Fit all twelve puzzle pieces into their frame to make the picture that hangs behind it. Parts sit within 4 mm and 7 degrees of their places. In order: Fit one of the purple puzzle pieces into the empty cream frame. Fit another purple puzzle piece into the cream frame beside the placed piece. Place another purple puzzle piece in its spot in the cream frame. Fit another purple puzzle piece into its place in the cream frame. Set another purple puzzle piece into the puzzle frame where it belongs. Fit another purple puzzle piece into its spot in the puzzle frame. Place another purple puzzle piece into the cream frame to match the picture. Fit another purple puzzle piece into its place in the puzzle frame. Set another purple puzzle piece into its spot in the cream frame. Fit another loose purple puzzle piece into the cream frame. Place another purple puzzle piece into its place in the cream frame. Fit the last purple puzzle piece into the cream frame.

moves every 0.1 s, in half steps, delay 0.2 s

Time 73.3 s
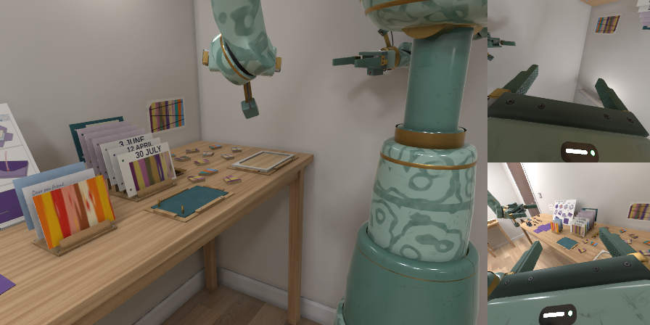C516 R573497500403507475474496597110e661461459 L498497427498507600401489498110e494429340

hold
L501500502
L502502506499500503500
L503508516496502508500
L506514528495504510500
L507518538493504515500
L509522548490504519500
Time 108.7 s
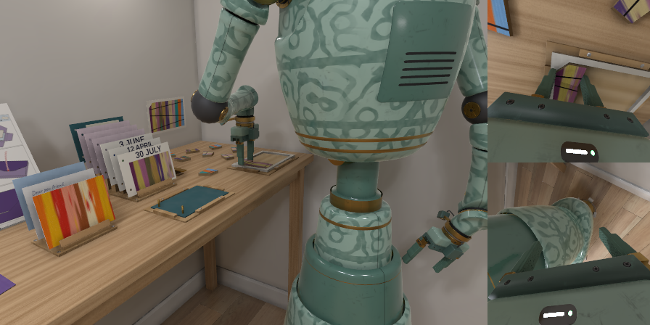C516 R628644465457587526590539517110e643525447 L501579529500600500556500583057e478521460

L500500500
L498492501
L498478501503500501500
L490470495511498502508
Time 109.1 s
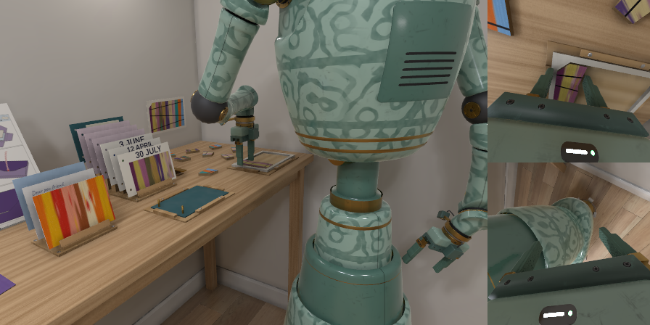C516 R628644465457587526590539517110e643525447 L500579529500600500556500583057e478521460

L473472484523494505500
L449476469532488508500
L422478453540480511500
L407478448541478513500
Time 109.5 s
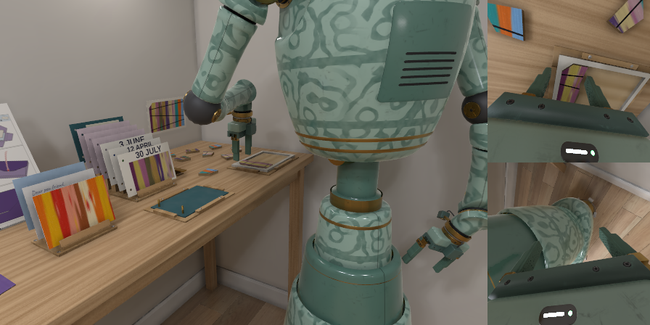C516 R628644465457587526590539517110e643525447 L494573525496599515553489584065e471521449

L407480446534480513500
L428484458525484510500
L455490474513490506500
L477496489504494501500
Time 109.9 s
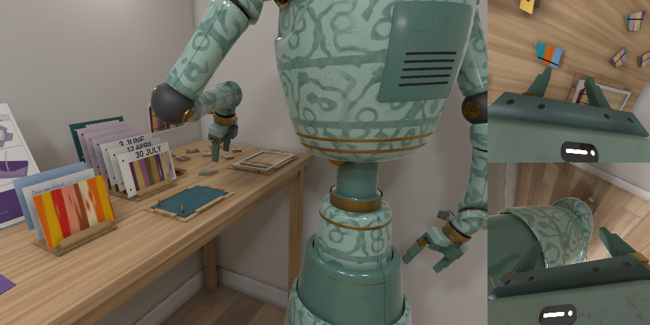C516 R628644465457587526590539517110e643525447 L476569515484591538542471586065e460515426

hold
hold
hold
B502501496
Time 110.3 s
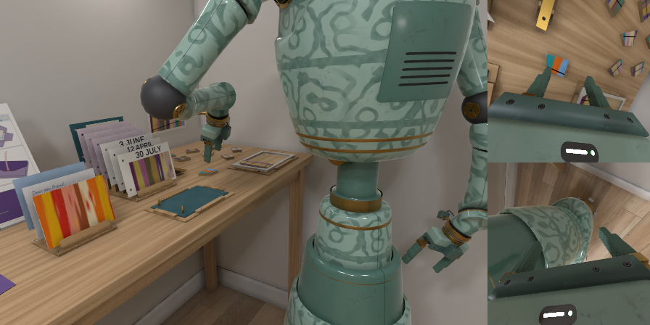C516 R628644465457587526590539517110e643525447 L473568513483590540539470587065e458513423

B508503485
L498500501 B516506469
B524508454
B531510443
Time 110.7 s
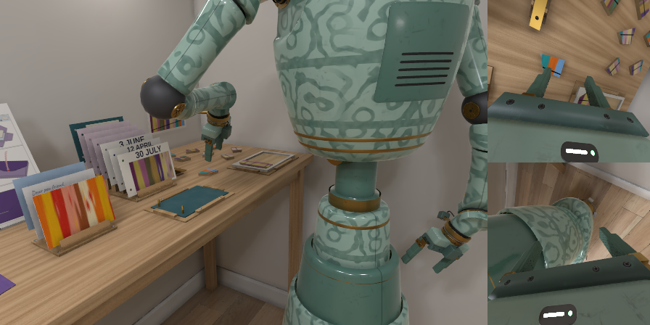C516 R627644464459587528591539513110e641525446 L474568520484590540543470585065e455513431

B533510438
B533510438
B531510442
B526509451
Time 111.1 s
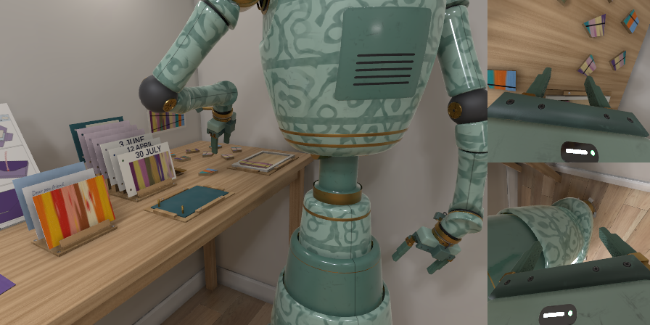C516 R621644466464587535592539496110e631525445 L481568548492590542558470576065e446513464

B519506464
B511504480
hold
hold
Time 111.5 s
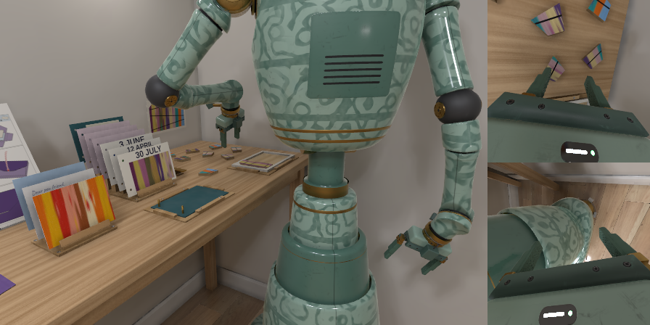C516 R618644467469587538591539486110e626525445 L487568565497590543566470569065e444513485

hold
hold
hold
L493500498
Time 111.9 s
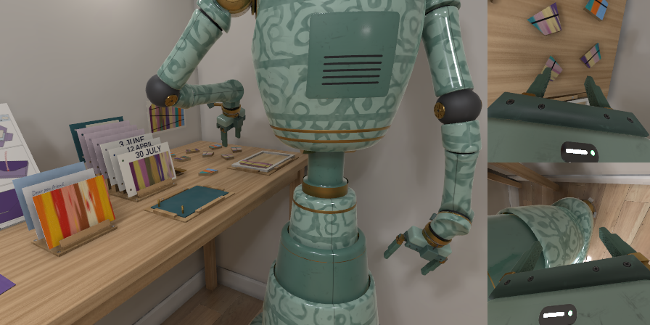C516 R618644467468587539591539486110e626525445 L487568564497590543566470569065e444513485

L482500496
L454502491497500503500
L427506486494498506500
L405508483491496512500
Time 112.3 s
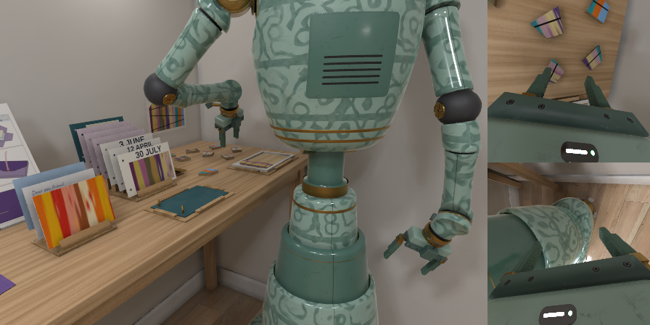C516 R618644467468587539591539486110e626525445 L484568564496590543566470569065e442512484

L393508481488496513500
L389510480480498509500
L389514480471498502500
L395522480464498494500
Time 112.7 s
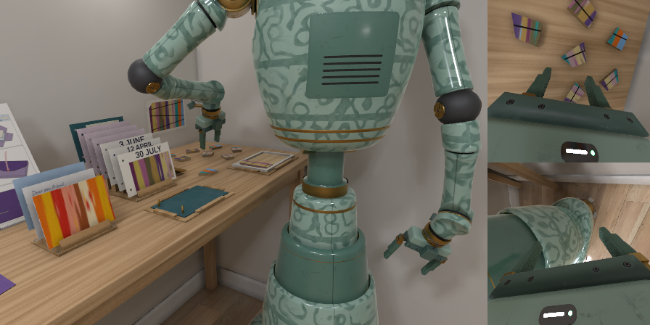C516 R618644467468587539591539486110e626525445 L460571560488594533566483573065e431500481

L409526483459498487500
L439524490464500483500
L468518494473500484500
L488510496487500492500
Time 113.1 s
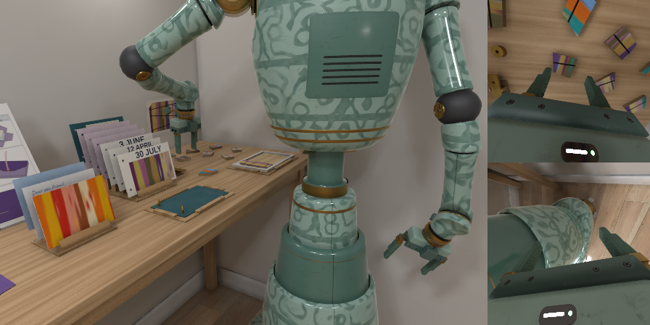C516 R618644467468587539591539486110e626525445 L441576556496600506565498576065e428494487

hold
hold
hold
hold
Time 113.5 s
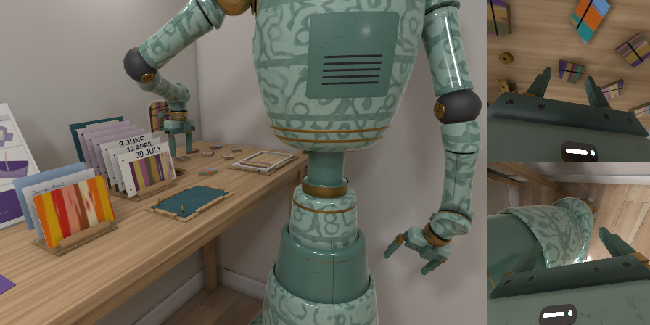C516 R618644467468587539591539486110e626525445 L440577556500600501565500576065e429495489

L502502499500498500494
L502506499
L503510501500498500500
L501512502500496500500
L501510502
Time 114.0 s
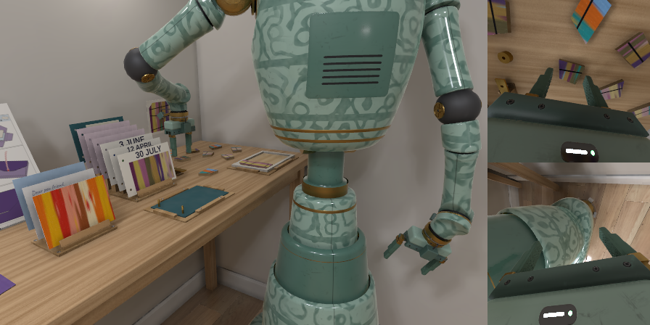C516 R618644467468587539591539486110e626525445 L440578556500600500564500576059e429496489

L500510500
L500510500
L500512500
L500510500
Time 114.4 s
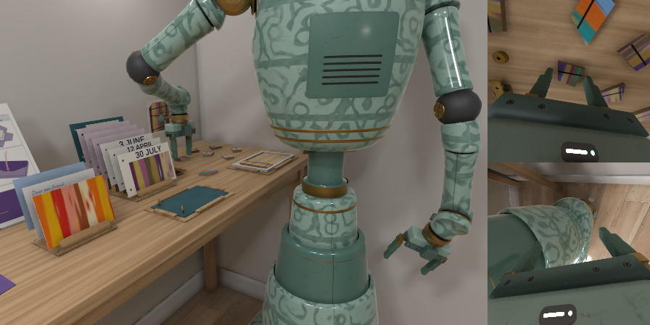C516 R618644467468587539591539486110e626525445 L440581556500600500563500578059e431498489

L500510500
L500510500
L500510500
L502508499
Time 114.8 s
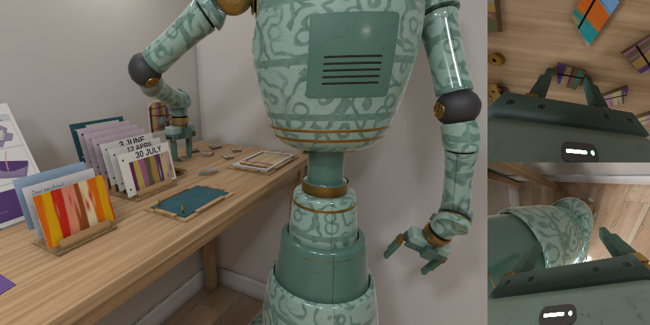C516 R618644467468587539591539486110e626525445 L440583556500600500563500578059e432499490

L500500500
hold
hold
hold
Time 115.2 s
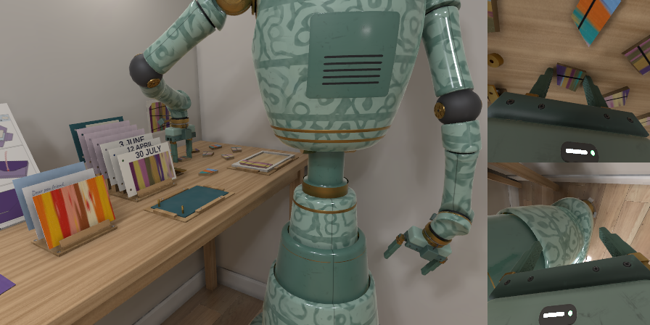C516 R618644467468587539591539486110e626525445 L440583556500600501563500578058e432499490

hold
hold
L502494499
L502490499
L501492502
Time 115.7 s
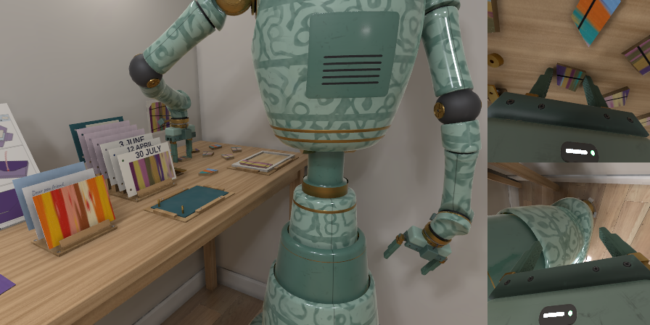C516 R618644467468587538591539486110e626525445 L440583556500600500563500578059e432499490

L501496502499500498484
L500498500
hold
hold
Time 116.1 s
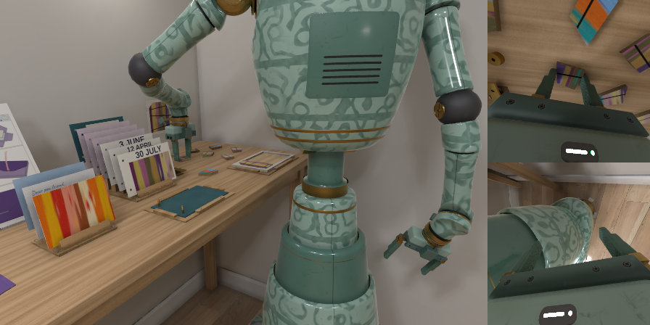C516 R618644467468587539591539486110e626525445 L440582556501600500563499578047e432499490

L500494500501500502494
L500474500
L500452500501502502500
L508448497506508504500
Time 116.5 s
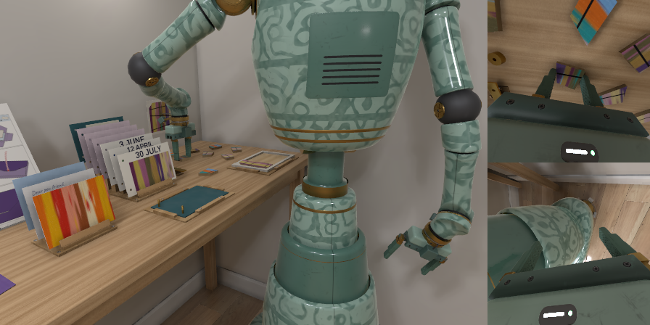C516 R618644467468587538591539486110e626525445 L440580556500600501563500578047e430497489

L517454494514518510500
L538468487521538518500
L559478481526560527500
L574488476528574530500
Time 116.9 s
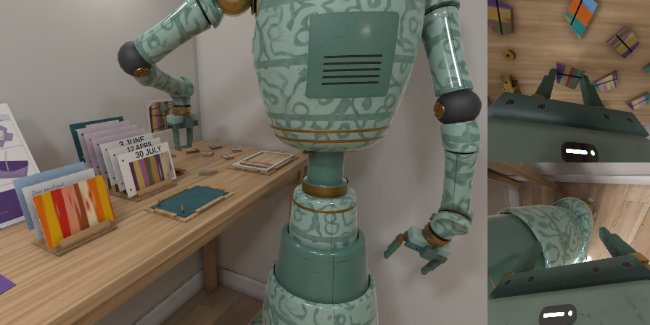C516 R618644467468587539591539486110e626525445 L443571555494599508571498570047e426492487

L582494475524582532500
L586498474515584531500
L586498474506582530500
L584500474499582526500
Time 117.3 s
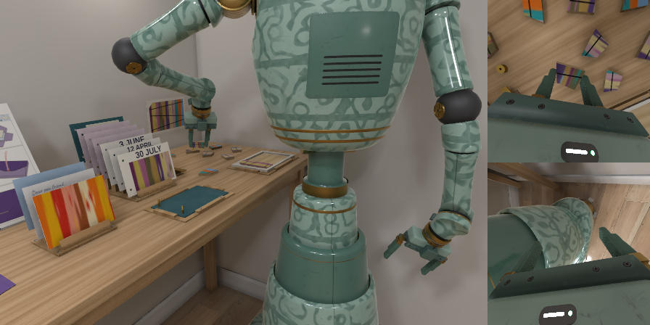C516 R618644467468587539591539486110e626525445 L459569550484593533597509522047e425490480

L584500472493582524500
L582500473493580522500
L584500472493582522500
L585500472495584521500
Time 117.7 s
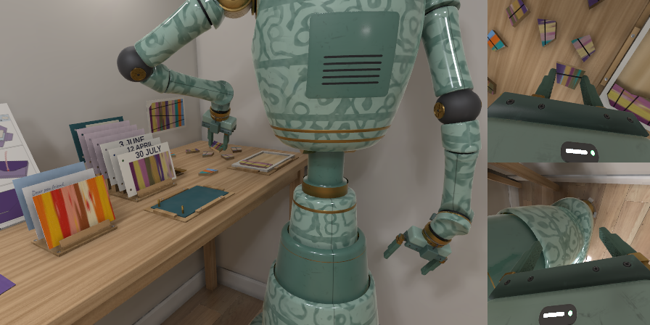C516 R618644467468587538591539486110e626525445 L479569543490591541585529455047e429496480

L584500472497582520500
L582500473493582517500
L582500475487584517500
L584504474477584519500
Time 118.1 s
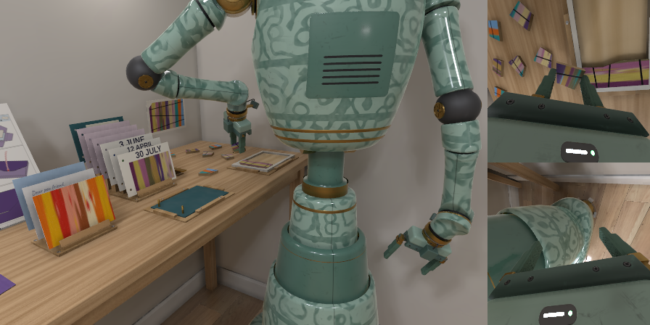C516 R618644467468587539591539486110e626525445 L498569537502592540537536414047e433502484

L584510472469584520500
L576518475467578520500
L567526478466570518500
L545524484471548514500
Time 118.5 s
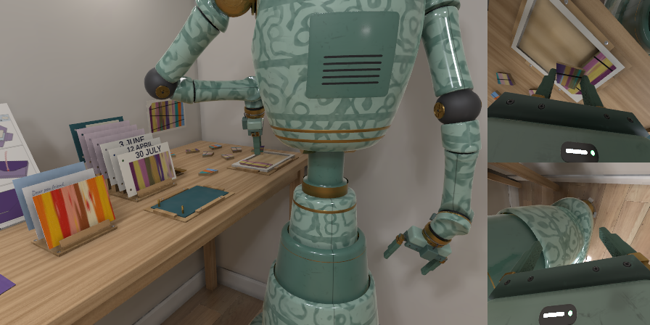C516 R618644467468587538591539486110e626525445 L516571532506598517474518405047e444511497

L526520491478528510500
L511512496487512507500
hold
hold
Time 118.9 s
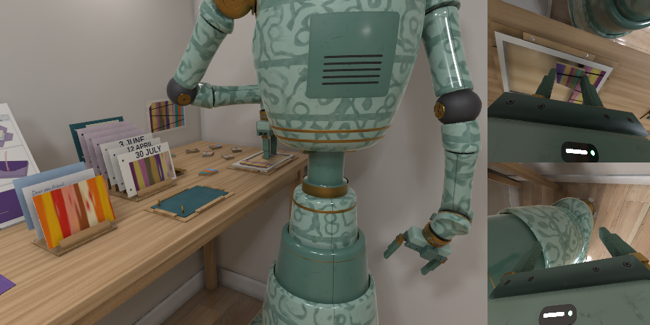C516 R618644467468587538591539486110e626525445 L523575529500600500450500413047e454515506

hold
hold
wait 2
L498508501
L499516503
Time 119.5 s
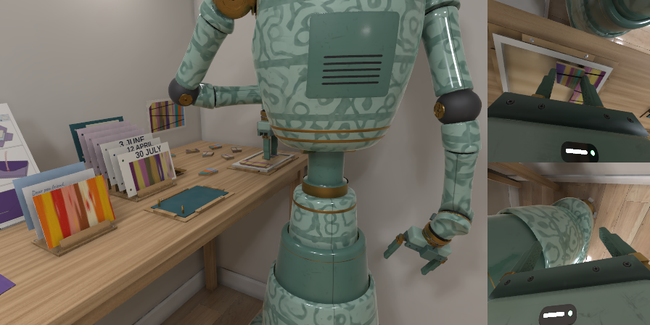C516 R618644467468587539591539486110e626525445 L523575530500600500450500413047e454515506

L501518502
L500514500
L501508496
L501502491
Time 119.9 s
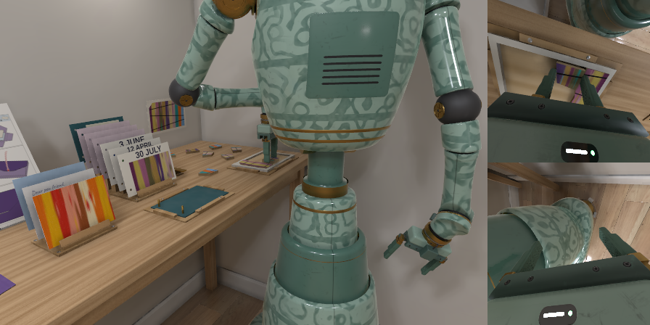C516 R618644467468587538591539486110e626525445 L522579530500600500450500413047e455516505

L499500492
hold
hold
L500500500500500500500
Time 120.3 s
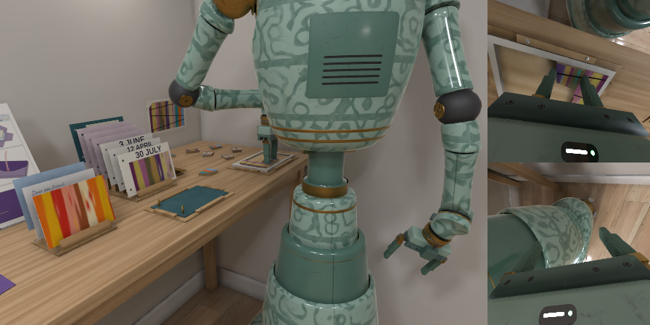C516 R618644467468587538591539486110e626525445 L522579529500600500451500413047e455516504

hold
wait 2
L500498500500500500510
L500498500500500500509
hold
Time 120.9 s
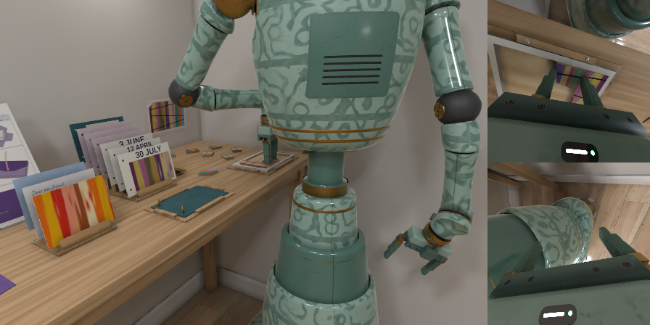C516 R618644467468587538591539486110e626525445 L522579529500600500451500413048e455516504

hold
L499492498
L499474498502500499500
L497462503507502495500
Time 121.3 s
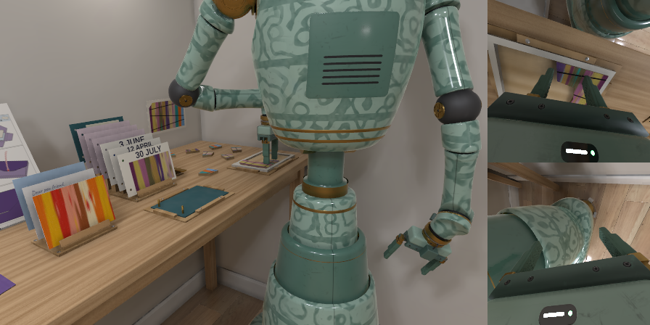C516 R618644467468587538591539486110e626525445 L522579529500600500451500413056e454516504

L488466519516510492500
L477476542529520492500
L465484568538530495500
L454492586543538502500
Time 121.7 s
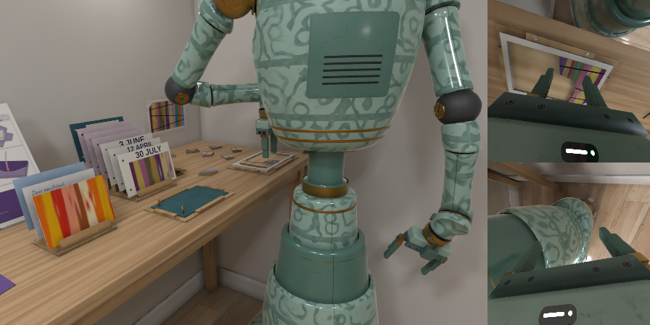C516 R618644467468587539591539486110e626525445 L521572532504599509447510416056e449512503

L449498596541542509500
L448498603534544518500
L448500603519542523500
L447502602500542525500
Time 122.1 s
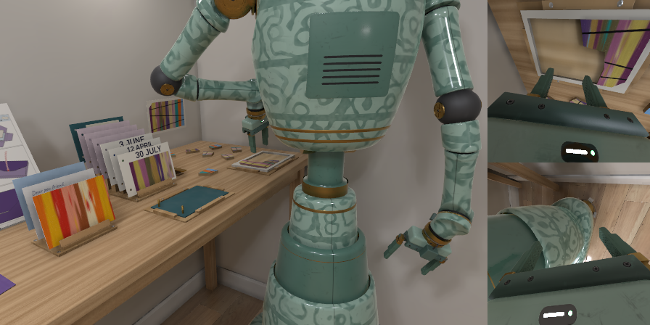C516 R618644467468587539591539486110e626525445 L511571551508593536425529441056e441504505

L445506602482542526500
L448512599466542523500
L454518591459540517500
L462522573458534508500
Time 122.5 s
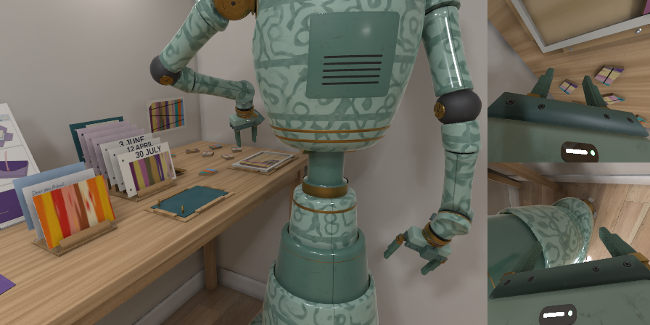C516 R618644467468587539591539486110e626525445 L500571570502594534408515464056e441498514

L474522545465524504500
L487516524477512500500
L494508508489504500500
hold
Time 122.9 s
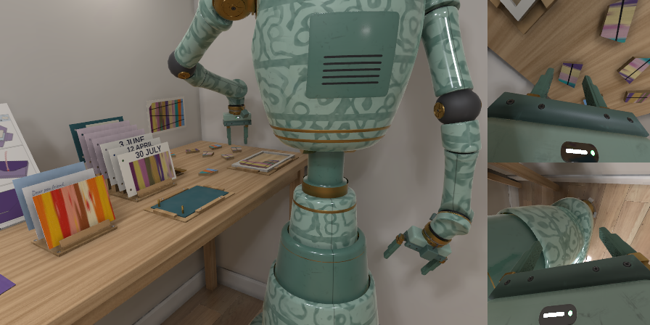C516 R618644467468587538591539486110e626525445 L493576586500600505401501486056e452495529

hold
hold
L499500498
hold
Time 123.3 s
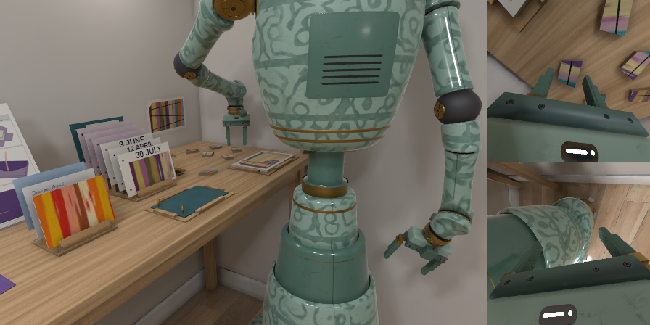C516 R618644467468587538591539486110e626525445 L492577587500600500401500488056e455495531

hold
L500510500500500500496
L499520503
L501522502
L501516502
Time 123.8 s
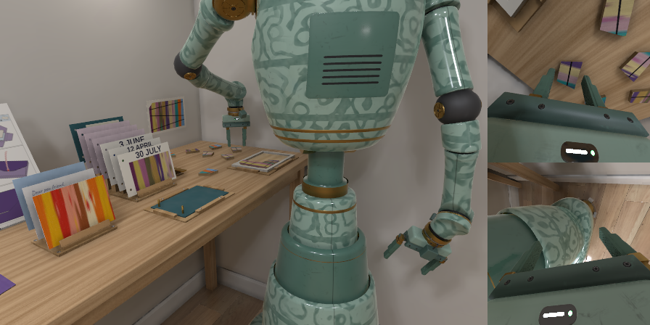C516 R618644467468587538591539486110e626525445 L492579588500600500401500488052e456496531

L500510500
L500504500500500500484
hold
hold
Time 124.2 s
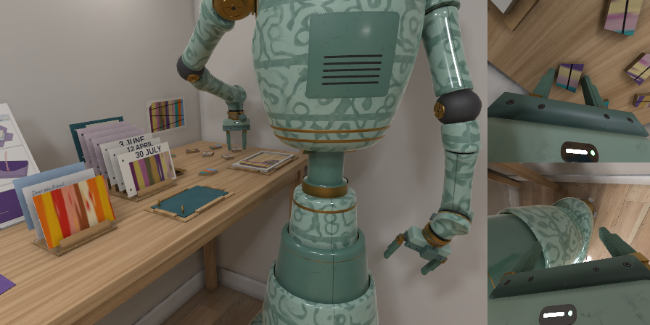C516 R618644467468587539591539486110e626525445 L492582588500600500401500488040e457497531

hold
L500496500500500500494
L500474500
L499452498503502501500
L504448492511504500500
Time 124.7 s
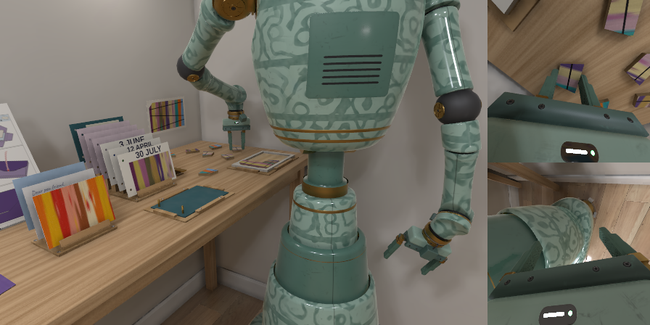C516 R618644467468587538591539486110e626525445 L492580588500600500401500488040e456497531

L513456483522506501500
L531468461534514501500
L548478438543524502500
L562488423542530500500
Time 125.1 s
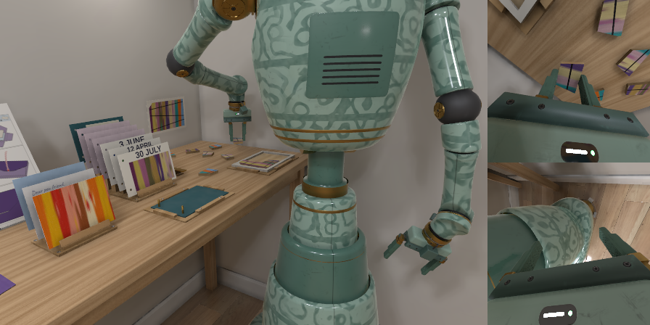C516 R618644467468587538591539486110e626525445 L495570584500599516400501494040e447493526

L572494415538534499500
L573498413523534498500
L571500413504534501500
L571506413483534506500
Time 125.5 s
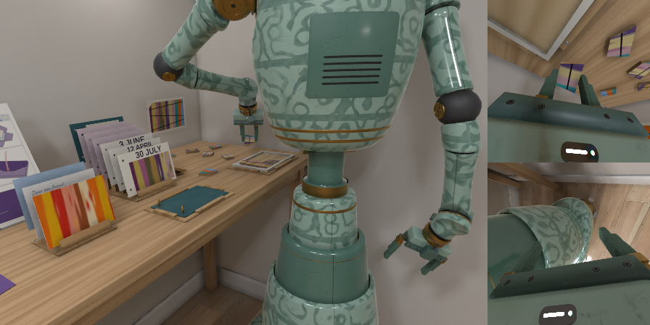C516 R618644467468587539591539486110e626525445 L507568568505592540401499515040e442496517

L572510415470534511500
L564518422460532514500
L554526432457528517500
L540526450463520515500
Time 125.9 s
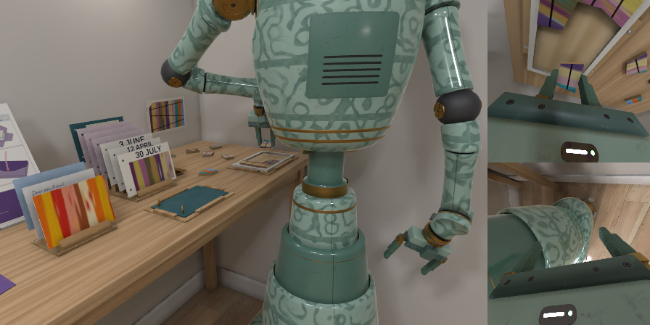C516 R618644467468587538591539486110e626525445 L524571548508597521409499542040e450502520

L522520473472512512500
L509510488486504507500
hold
hold
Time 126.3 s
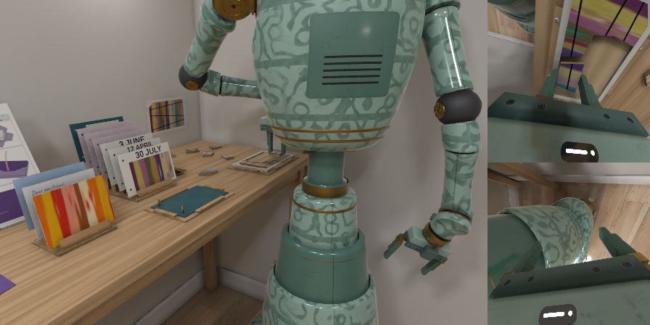C516 R618644467468587538591539486110e626525445 L530575541500600500414500551040e460505526

L498500501500500500500
hold
L500500500
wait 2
L497508499
L497516499
